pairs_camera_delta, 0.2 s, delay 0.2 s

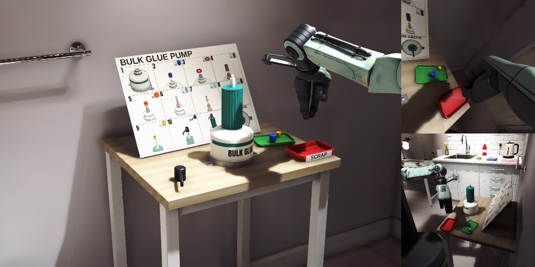R 299 -61 1567, 4 92 39, 48 -36 80, 3, tips 20 45 148, 31 68 150, 8 65 149, -14 52 67. Camera 607, -1 -94 -34

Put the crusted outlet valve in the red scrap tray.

position x=+26 y=+47 z=+21 rotation rx=+0.3 ry=+14.8 rz=+5.0 grip=-3 thumb thumb_x=+1 thumb_y=+11 thumb_z=-3 index index_x=-2 index_y=-7 index_z=-3 middle middle_x=+0 middle_y=-2 middle_z=-1 ring ring_x=+0 ring_y=+0 ring_z=+0
